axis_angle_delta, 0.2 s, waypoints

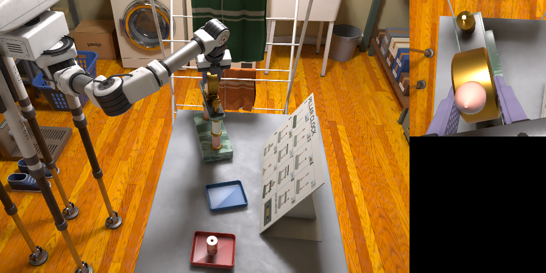R 735 161 291, -16 30 -94, 89 46 0, 40. Camera 1056 -924 1005, -23 72 -66, 96 29 -2

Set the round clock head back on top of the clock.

position: 0.1 0.0 -0.1; rotation: -0.61 -0.78 -0.11 0.2; gripper: 0.0
